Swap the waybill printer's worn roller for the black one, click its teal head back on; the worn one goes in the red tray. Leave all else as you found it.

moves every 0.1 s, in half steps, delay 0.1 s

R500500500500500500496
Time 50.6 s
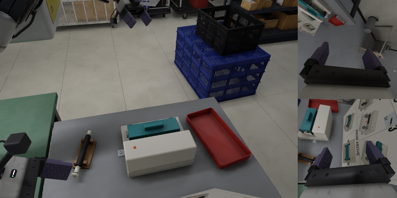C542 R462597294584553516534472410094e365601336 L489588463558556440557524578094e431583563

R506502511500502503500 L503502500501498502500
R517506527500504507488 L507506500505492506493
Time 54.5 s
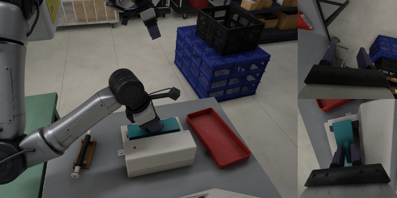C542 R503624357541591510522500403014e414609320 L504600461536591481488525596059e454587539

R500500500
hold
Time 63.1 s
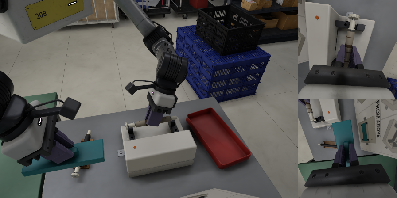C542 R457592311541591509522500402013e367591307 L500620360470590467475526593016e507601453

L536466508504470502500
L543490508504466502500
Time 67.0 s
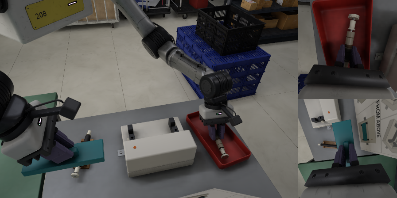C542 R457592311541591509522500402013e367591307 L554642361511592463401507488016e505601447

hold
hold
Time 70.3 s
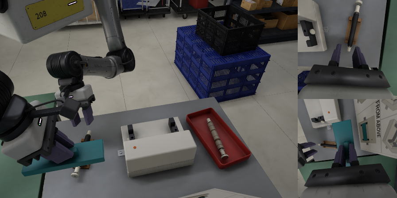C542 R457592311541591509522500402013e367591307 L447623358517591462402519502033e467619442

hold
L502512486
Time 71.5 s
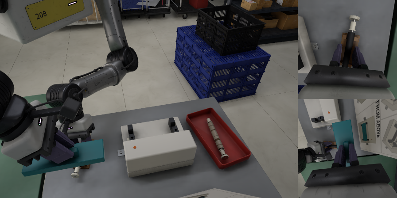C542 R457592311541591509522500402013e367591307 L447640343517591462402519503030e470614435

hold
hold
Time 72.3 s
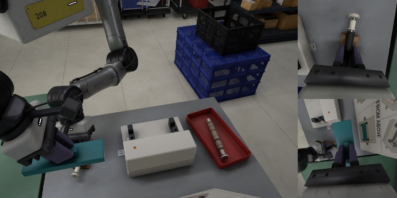C542 R457592311541591509522500402013e367591307 L447641344517591462402519503017e470614435

hold
hold
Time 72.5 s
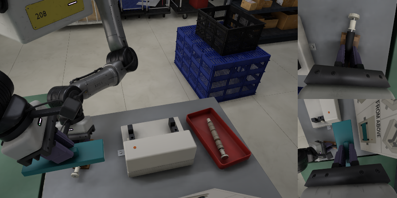C542 R457592311541591509522500402013e367591307 L447641344517591462402519503017e470614435

L500480500
L500456500
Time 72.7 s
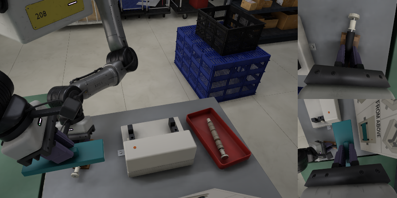C542 R457592311541591509522500402013e367591307 L447640344517591462402519503017e470614435

L502430499
L504416499499502498500
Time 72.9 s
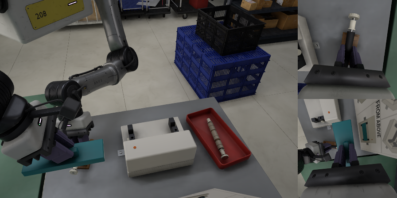C542 R457592311541591509522500402013e367591307 L447632344517591462402519503017e471613433

L512408503499508498500
L525412507500518500500
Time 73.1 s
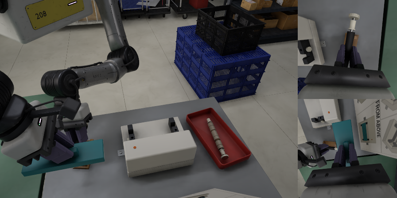C542 R457592311541591509522500402013e367591307 L448623344516591461402520505017e473611431

L540442510500528500500
L551476512500536497500
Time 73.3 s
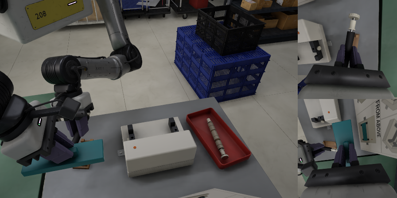C542 R457592311541591509522500402013e367591307 L453615345511591459404520518017e477609430

L556496516500538497500
L555500517499538498500
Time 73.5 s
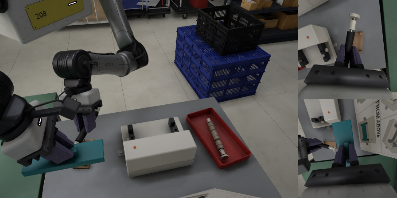C542 R457592311541591509522500402013e367591307 L459615347506591458408521532017e484608433

L555500517499538498500
L556500516499538498500
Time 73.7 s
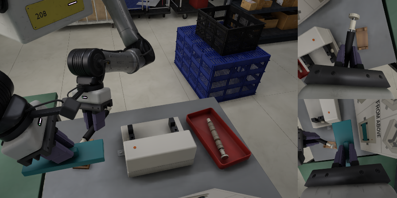C542 R457592311541591509522500402013e367591307 L463615348502590457412522542017e490606437

L556500516499538498500
L555500517499540498500
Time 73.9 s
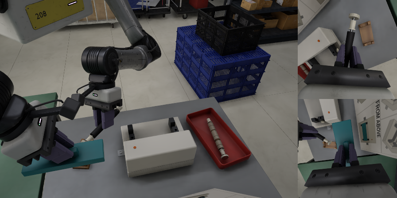C542 R457592311541591509522500402013e367591307 L471615351495590457421523557017e496605441

L553500515499540498500
L555500517499538498500
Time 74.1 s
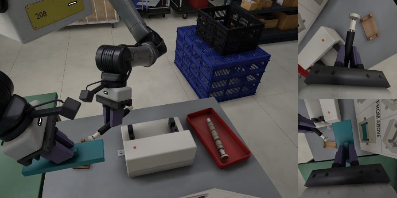C542 R457592311541591509522500402013e367591307 L475615352491590458428523566017e502602444

L555500517499538498500
L555500517499538498500
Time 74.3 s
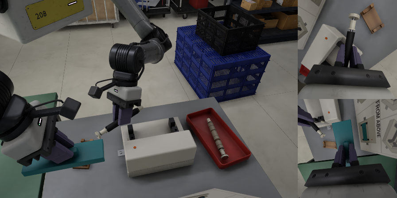C542 R457592311541591509522500402013e367591307 L481615354485590459438524575017e506600448

L555500517499538498500
L555500517499538498500
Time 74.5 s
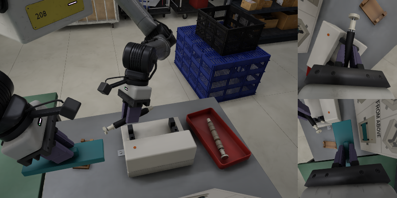C542 R457592311541591509522500402013e367591307 L488615356479590462453525585017e510597450

L556504518499538498500
L553512518497538500500
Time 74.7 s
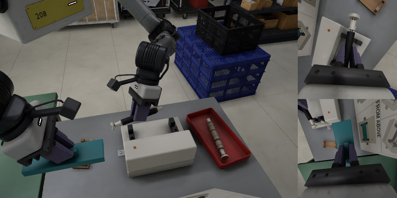C542 R457592311541591509522500402013e367591307 L493615357475590464462525589017e514595452

L542536514497530500500
L529558509500520500500
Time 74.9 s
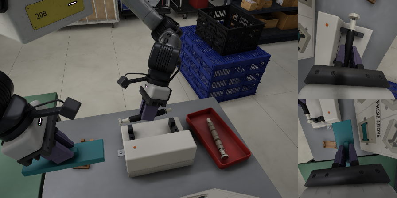C542 R457592311541591509522500402013e367591307 L498618359471589466473526593017e515594454

L514560505500510500500
L504542502
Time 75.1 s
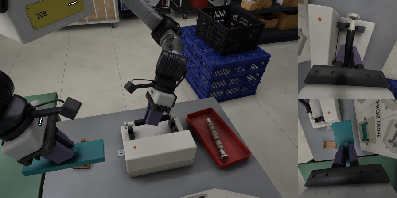C542 R457592311541591509522500402013e367591307 L499625360469589468477526594017e514595455

L500522500
hold
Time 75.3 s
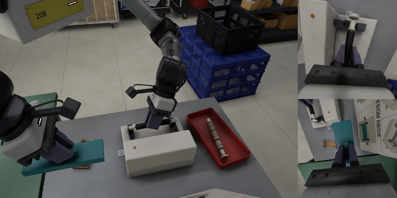C542 R457592311541591509522500402013e367591307 L499628360469589467478526594017e514596456

hold
hold
L500502500
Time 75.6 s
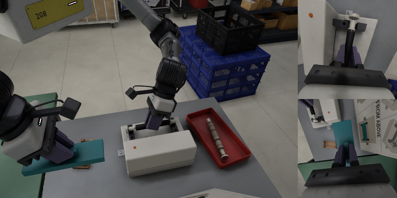C542 R457592311541591509522500402013e367591307 L499628360469589467477526594017e514596456

L500506500502502499500
L500510500
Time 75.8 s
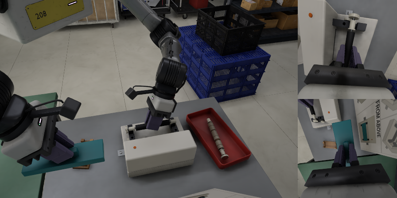C542 R457592311541591509522500402013e367591307 L499629360469590468478526594017e513596456

L500512500
L501512502
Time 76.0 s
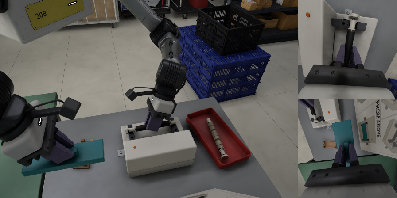C542 R457592311541591509522500402013e367591307 L499630360469590468478526594017e513596455

L501512502
L502510499
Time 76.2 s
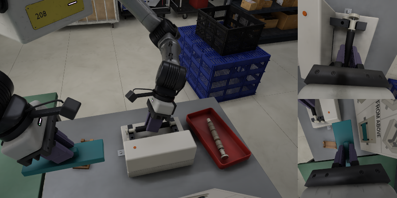C542 R457592311541591509522500402013e367591307 L499632360469590468478526594017e513597456

L502510499
L500510500
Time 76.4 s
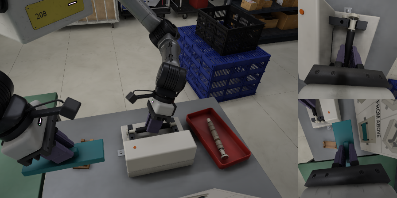C542 R457592311541591509522500402013e367591307 L499632360469590468478526594017e513597456

L500512500
L500512500
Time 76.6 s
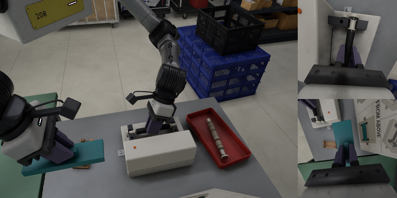C542 R457592311541591509522500402013e367591307 L499634360469590468478526594017e512598456

L500508500
hold
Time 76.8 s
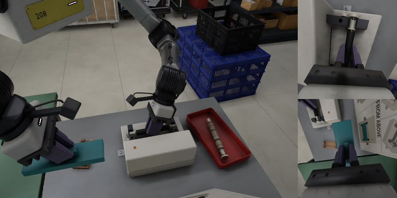C542 R457592311541591509522500402013e367591307 L499635360469590468478526594017e512598456

hold
L500500500500500500511
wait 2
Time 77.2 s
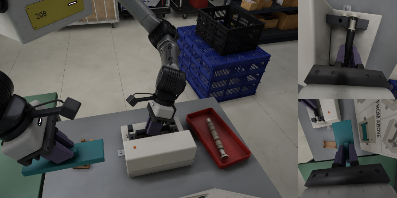C542 R457592311541591509522500402013e367591307 L499635360469590468478526594019e512598456

hold
hold
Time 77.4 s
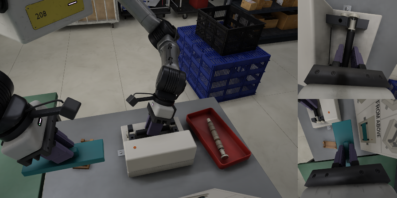C542 R457592311541591509522500402013e367591307 L499635360469590468478526594028e512598456

hold
R502500503 L500496500
R516504515 L500480500
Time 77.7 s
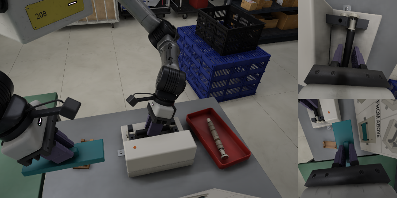C542 R457592311541591509522500402013e367591307 L499634360469590468478526594028e512598456

R534508532 L500458500
R552514551 L503438500
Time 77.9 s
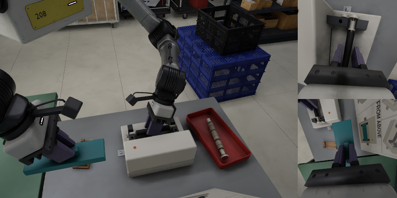C542 R459592313541591509522500402013e371592307 L499632360469590468478526594028e513597456

R565516564e566510501 L500426507
R572520571e575512507 L493430535
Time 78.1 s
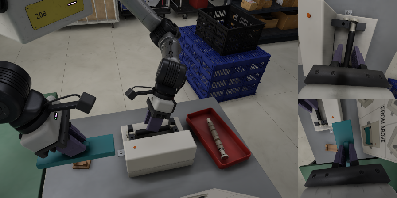C542 R465594319541591509522500402013e378594308 L499624360470590468478526594028e515594456

R573520573e585524522 L485444563
R576522580e592532534 L479472593
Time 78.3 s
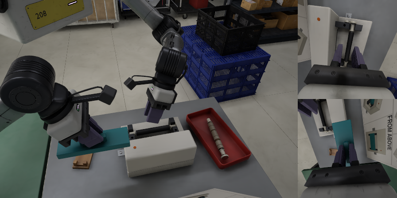C542 R475597329541591509522500402013e387597310 L498616366470590468478526594028e518593461

R576522580e591530540 L476492602
R577522577 L476502595
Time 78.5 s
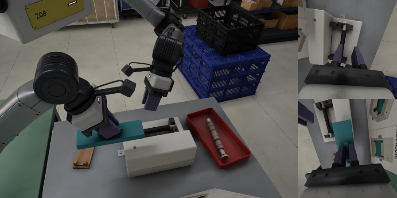C542 R483599338541591509522500402013e397600314 L495615377470590468478526594028e519594470

R576522576e581506530 L481502579
R573526573e572498524 L485502558
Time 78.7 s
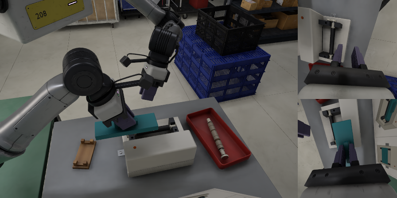C542 R490601344541591509522500402013e406601317 L494615384470590468478526594028e519595479

R567536565 L490500537
R548552549 L494500519
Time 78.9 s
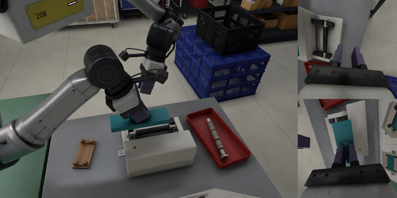C542 R499606353541591509522500402013e413601321 L492615390470590468478526594028e519595483

R529562529
R511556512
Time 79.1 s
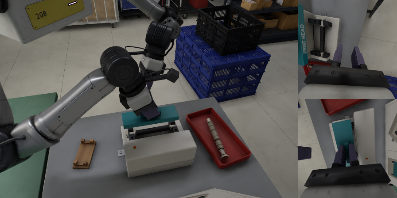C542 R503612357541591509522500402013e415604324 L492615392470590468478526594028e519595484

R501540502
R499520498
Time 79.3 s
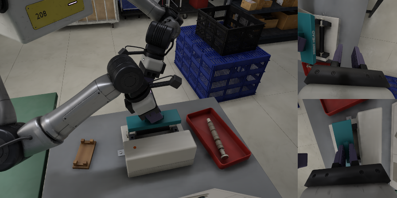C542 R503617357541591509522500402013e413605325 L492615391469590468478526594028e519595484

hold
hold
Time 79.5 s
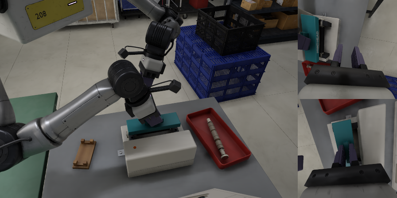C542 R503618357541591509522500402013e413605325 L492615391469590468478526594028e519595484

hold
R499510498500498500500
R499520498
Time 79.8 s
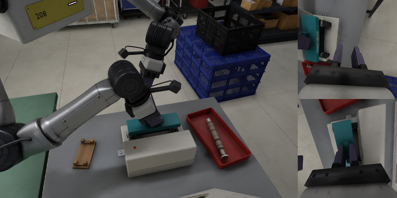C542 R503618357541591509522500403013e413605325 L492615391469590468478526594028e519595484

R499524498
R500520500
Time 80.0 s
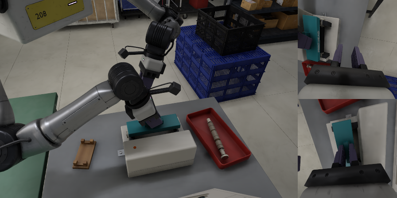C542 R503620357541591510523500403013e412606325 L492615391469590468478526594028e519595484

R500516500499500498500
R499520498
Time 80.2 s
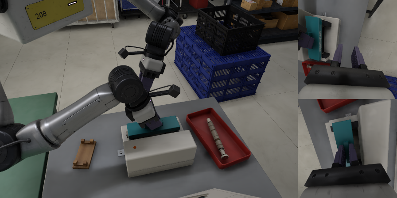C542 R503622357541591510523500403013e411606326 L492615391469590468478526594028e519595484

R499522498
R499526498
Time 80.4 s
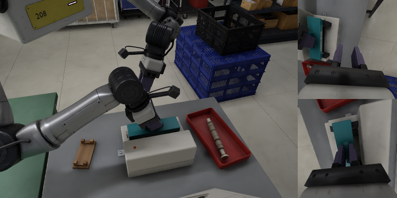C542 R503623357542590509522500403013e411607326 L492615391469590468478526594028e519595484

R499524498
hold
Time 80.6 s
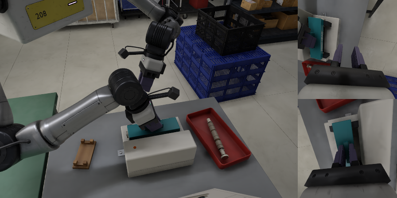C542 R503624357541591509523500403013e411607326 L492615391469590468478526594028e519595484

hold
R499510498
R499502498
R499498498
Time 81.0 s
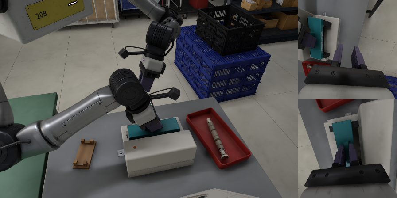C542 R503624357541591509523500403013e411607326 L492615391469590468478526594028e519595484

R499496498
hold
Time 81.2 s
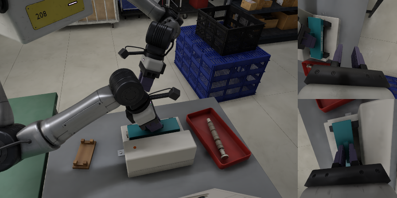C542 R503624357541591509523500403013e411607326 L492615391469590468478526594028e519595484

hold
R499498498
R499500498500498500521
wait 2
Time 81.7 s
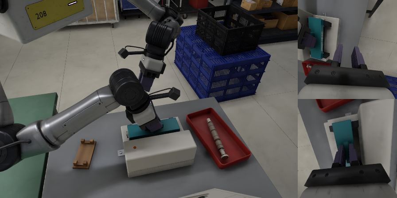C542 R503624357541591510523500403013e411607326 L492615391469590468478526594028e519595484

hold
hold
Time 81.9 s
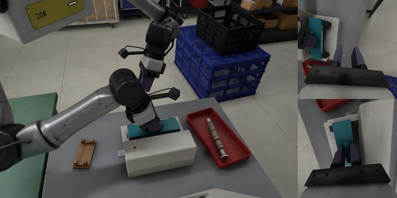C542 R503624357541591510523500403026e411607326 L492615391469590468478526594028e519595484

hold
R501496502
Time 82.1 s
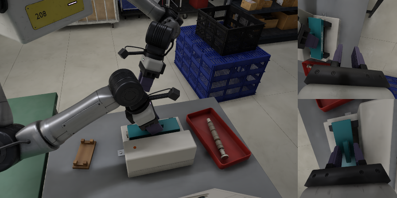C542 R503624357541591510523500403034e411607326 L492615391469590468478526594028e519595484

R500480500
R497458500500500500506
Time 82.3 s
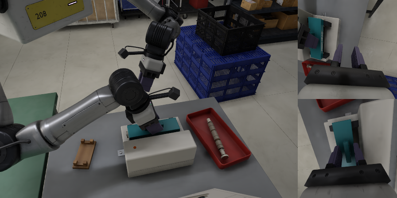C542 R503622357541591510523500403034e411606325 L492615391469590468478526594028e519595484

R486434495
R475422493500500500513e507484482
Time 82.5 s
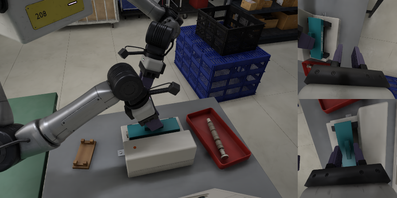C542 R502615357541591510523500403034e412604324 L492615391469590468478526594028e519595484

R466422490
R461432491500500500512
